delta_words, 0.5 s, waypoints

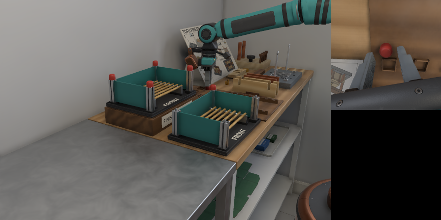R 192 399 1375, 0 100 0, -30 0 -95, 37. Base. Camera 439, 0 36 93, 100 1 0

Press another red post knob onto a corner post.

R down 19 B500500500
